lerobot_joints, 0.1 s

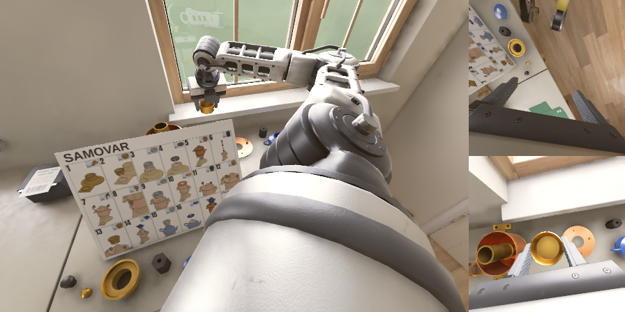R joints 113 95 -109 105 -115 78 57, 403 -558 231, 34 -34 -88, -71 -71 0, 56. L joints 106 34 -85 106 -73 100 -105, 390 102 320, 0 0 -100, 0 100 0, 110. Torso joints 398. Base. Head -66 43. Camera 74 -75 526, 30 -66 -69, -91 -41 0
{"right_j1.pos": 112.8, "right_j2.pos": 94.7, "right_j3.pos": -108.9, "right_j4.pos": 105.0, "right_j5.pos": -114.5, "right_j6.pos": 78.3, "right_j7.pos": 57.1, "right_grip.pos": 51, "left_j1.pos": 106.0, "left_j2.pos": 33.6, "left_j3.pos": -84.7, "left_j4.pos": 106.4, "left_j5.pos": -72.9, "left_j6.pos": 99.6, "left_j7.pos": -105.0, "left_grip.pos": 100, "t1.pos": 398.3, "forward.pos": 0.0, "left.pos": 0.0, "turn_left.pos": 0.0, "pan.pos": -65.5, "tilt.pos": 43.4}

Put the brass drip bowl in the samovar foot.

{"right_j1.pos": 112.8, "right_j2.pos": 94.6, "right_j3.pos": -108.9, "right_j4.pos": 105.1, "right_j5.pos": -114.6, "right_j6.pos": 78.4, "right_j7.pos": 57.2, "right_grip.pos": 41, "left_j1.pos": 106.0, "left_j2.pos": 33.7, "left_j3.pos": -84.6, "left_j4.pos": 106.5, "left_j5.pos": -72.9, "left_j6.pos": 99.5, "left_j7.pos": -105.0, "left_grip.pos": 100, "t1.pos": 398.3, "forward.pos": 0.0, "left.pos": 0.0, "turn_left.pos": -6.0, "pan.pos": -65.5, "tilt.pos": 43.4}
